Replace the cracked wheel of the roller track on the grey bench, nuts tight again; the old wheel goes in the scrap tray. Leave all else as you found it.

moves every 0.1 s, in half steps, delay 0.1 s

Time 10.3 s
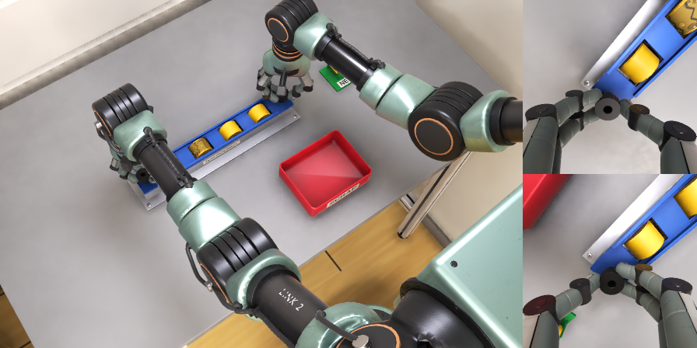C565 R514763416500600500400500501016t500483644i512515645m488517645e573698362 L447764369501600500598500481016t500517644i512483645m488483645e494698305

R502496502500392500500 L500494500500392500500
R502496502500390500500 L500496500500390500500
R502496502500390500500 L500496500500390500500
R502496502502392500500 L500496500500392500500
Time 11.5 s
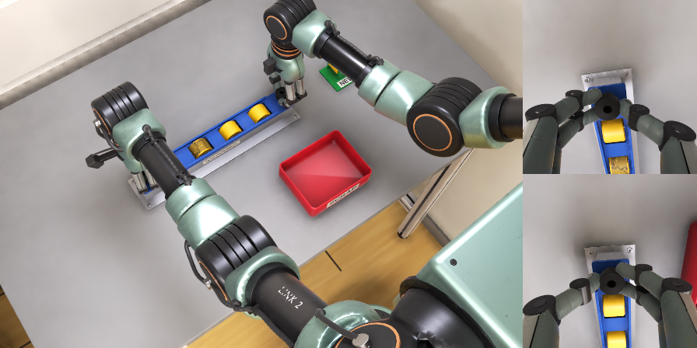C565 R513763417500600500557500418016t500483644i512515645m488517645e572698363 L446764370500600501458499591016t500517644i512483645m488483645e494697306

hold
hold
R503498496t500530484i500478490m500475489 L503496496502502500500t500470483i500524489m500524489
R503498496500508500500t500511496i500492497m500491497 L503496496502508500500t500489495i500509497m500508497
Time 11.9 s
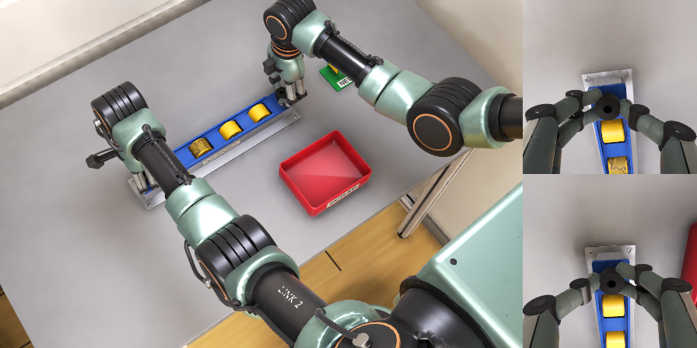C565 R513763417500600500557500418016t500483644i512515645m488517645e572698363 L446764370500600500458500591016t500517644i512483645m488483645e494697306

R503498494500526500500t500499500i500501500m500501500 L503496496500526500500t500501500i500499500m500499500
R503498494500546500500t500498500i500502500m500502500 L503496496500548500500t500502500i500498500m500498500
R501498496502572500500t500498500i500503500m500503500 L503496496500574502500t500502500i500497500m500497500
R501498496502594500500t500498499i500504500m500504500 L503496496500592502500t500503500i500496500m500496500
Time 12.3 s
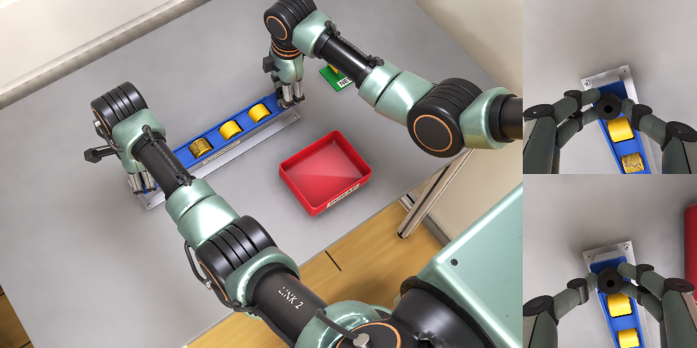C565 R513763417500600500535500406022t500479645i512517645m488519645e572698363 L446763370500600500483500598022t500520644i512481645m488481645e494697306

R503498496500604500500t500495500i500507501m500505501 L503498496500602500500t500505501i500495501m500494501
R504498499500606500500t500494501i500508501m500505501 L503498496500606500500t500506501i500495501
R504498501500606500500t500494501i500506501 L502498498500608500500t500504501m500496501
R502498498500606500500t500498501i500503501 L502498498500606500500
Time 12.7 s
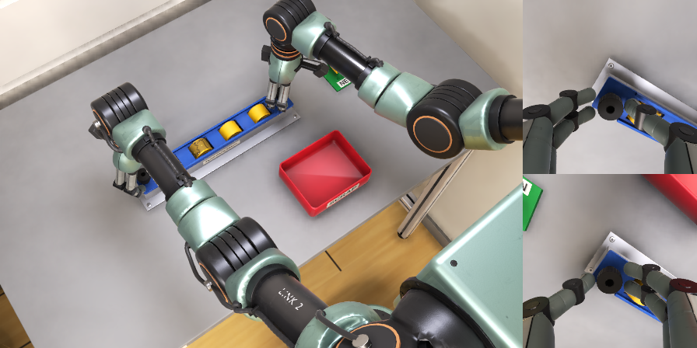C565 R513763417500600500460500408033t500474645i512524646m488524646e572698363 L446763369500600500555500583033t500526645i512476646m488476646e494697305

R502496498500604500500m500502500 L502496498500604500500
R502496498500606500500 L502496498500604500500i500499500
R502496498502606500500 L502498498502606500500
R502498498502606500500 L502498498502606500500
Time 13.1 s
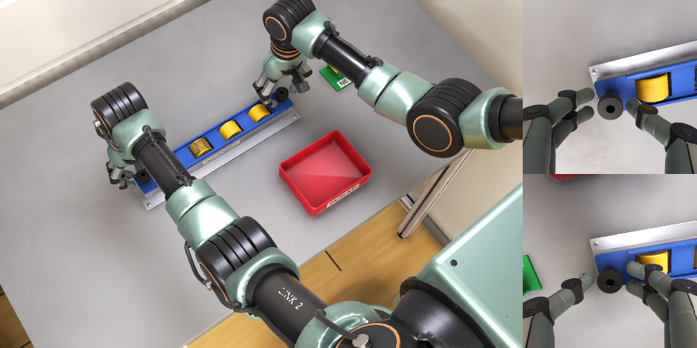C565 R513763417501600500408501462036t500473646i512526647m488526646e572698363 L446763370500600500598500522035t500527646i512475646m488475646e494697306

R502498498500606502500 L502498498500606502500
R502498498500606502500 L502496498500606502500
R504498499500606500500 L502496498500606500500
R502498498500606500500 L503498496500606500500
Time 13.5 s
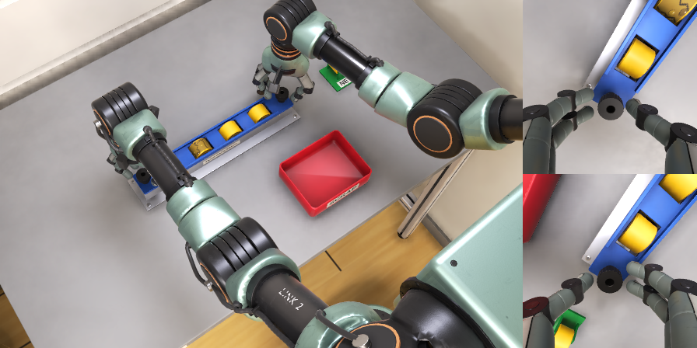C565 R513763417500600500411500546037t500473646i512526647m488526646e572698363 L446763370500600501580500440035t500527646i512474646m488474646e494697305

R502498498500606500500 L502498498500608500500
R502498498500606500500 L502498498500606500500
R502496498500604500500 L502496498500604500500
R502496498502604500500 L502496498500604502500
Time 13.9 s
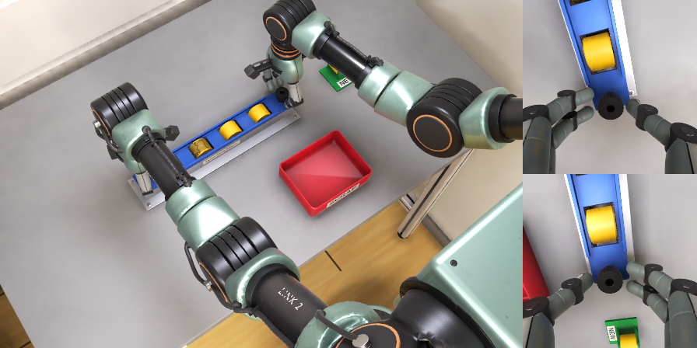C565 R513763417501600500460500592037t500473646i512526647m488526646e572698363 L446763370500600501524500403035t500527646i512474646m488474646e494697305

R502496498502606500500 L502496498500606502500
R503498496500606500500 L502498498500606500500
R502498498500608502500 L502498498500608500500
R502498498500604500500 L502498498500604500500
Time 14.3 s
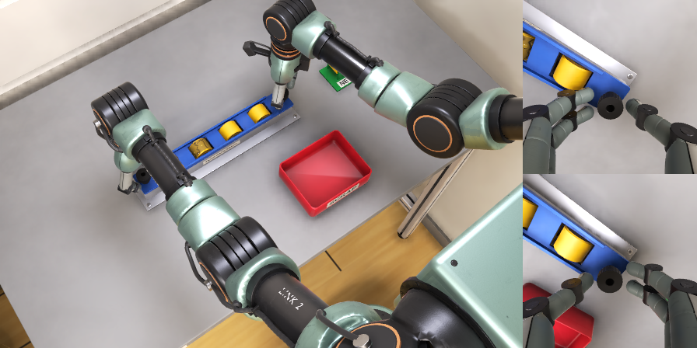C565 R513763417500600500545500589037t500473646i512526647m488526646e572698363 L446763370500600500440500420035t500527646i512474646m488474646e494697306

R502498498500604500500 L502496498500604500500
R502498498502598500500 L502496498500596500500
R502498498502564500500 L503496496500562502500
L503498496500524502500
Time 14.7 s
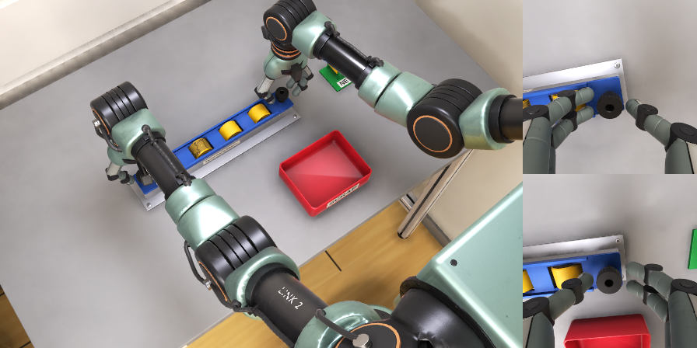C565 R513763417500600500589499546037t500473646i512526647m488526646e572698363 L446763370500600500405500469035t500527646i512474646m488474646e494697306

L502498498
hold
Rt500504500i500496500m500496500 Lt500496500i500504500m500504500
Rt500511500i500489500m500489500 L502498498502498500500t500489500i500511500m500511500
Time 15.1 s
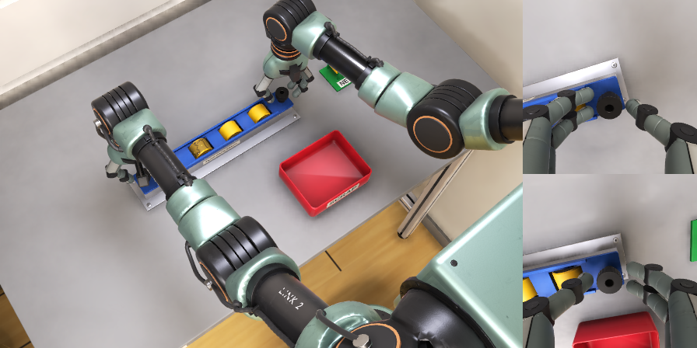C565 R513763417500600501590499543036t500473646i512526647m488526646e572698363 L446763370500600500403500474035t500527646i512474646m488475646e494697306

R503498496500498500500t500506498i500495499m500496499 Lt500494498i500504499m500504499
R503496496500496500500t500502500i500497500m500498500 L503498496500496500500t500498500i500502500m500502500
R505498497500494500500t500502500i500499500m500499500 L502496498500494500500t500498500i500501500m500501500
R504498499500490500500t500511497i500492498m500492498 L504496499500490500500t500489497i500508498m500508498
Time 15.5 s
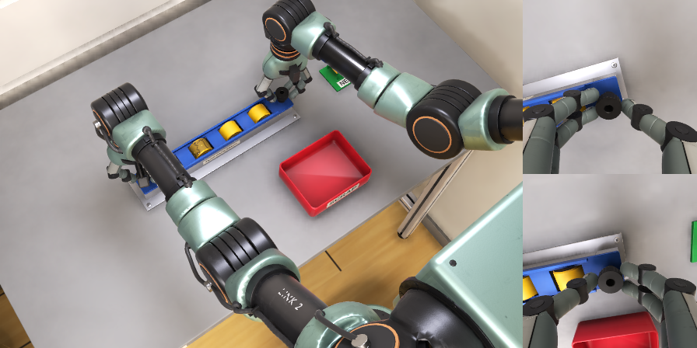C565 R513763416500600501589499545024t500479645i512520647m488520646e572698362 L446763370500600500404500471023t500521645i512480646m488480646e494697305

R502498498500482500500t500520492i500485495m500485495 L504496499500482500500t500480492i500515495m500515495
R502498498500464500500t500521491i500484494m500485495 L502498498500464500500t500477489i500517493m500517493
R504496499500444500500t500521491i500484494m500486495 L502496498500442500500i500516494m500516494
R504496499500418500500t500521491i500483494m500485495 L502496498500418500500t500478490i500517494
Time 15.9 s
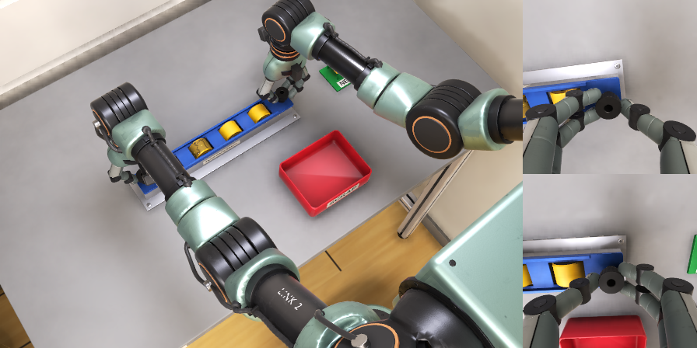C565 R513763416501600500579499562018t500482645i512517646m488517645e572698362 L446763369500600500412500452018t500518645i512483646m488484646e494697305

R502496498500400500500 L502496498500400500500
R505496497500390500500t500522490i500483493m500485494 L504496499500390500500
R504496499500386500500 L504496499500386500500
R504496499498388500500 L504496499502388500500
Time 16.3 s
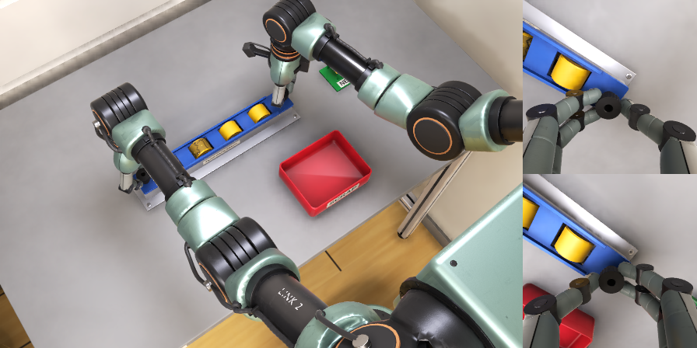C565 R513763416500600501506499600018t500482645i512517646m488517646e572698362 L446763369500600500477500403017t500518645i512483646m488484646e494697305

R504496499498388500500 L504496499502388500500
R504496499500386500500 L504496501500386500500
R502496498500388500500 L504496501500388500500
R502496498500388500500 L502496500500388500500
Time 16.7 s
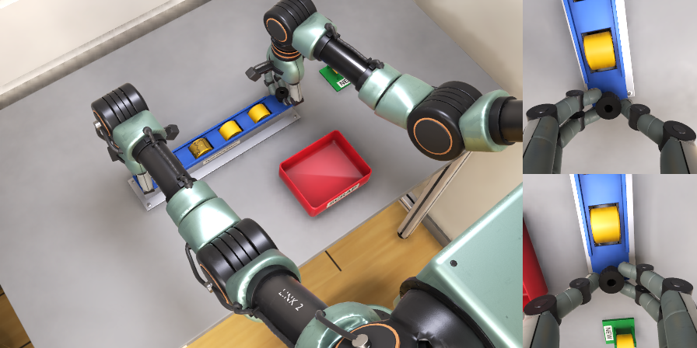C565 R514763416500600501439500579018t500482645i512517646m488517646e572698362 L446763369500600500547500412017t500518645i512483646m488484646e494698305

R502496498498388500500 L502496500500388500500
R502496498498388500500 L502496500502386500500
R502496498500386500500 L502496502502386500500
R502496498500388500500 L500496502500388500500
